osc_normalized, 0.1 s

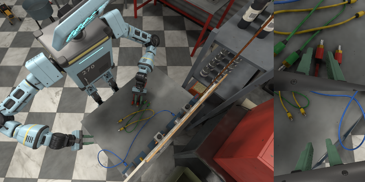R 404 -330 124, 37 54 -76, 82 -57 -1, 29. L 399 97 19, 42 -59 -69, -81 -59 1, 29. Base. Camera 717 -178 1096, -33 28 -90, 69 72 -3

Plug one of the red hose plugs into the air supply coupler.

[0.000, 0.000, 0.000, 0.000, 0.000, 0.000, 0.48, 0.000, 0.000, 0.000, 0.000, 0.000, 0.000, 0.99, 0.000, 0.000, 0.000]
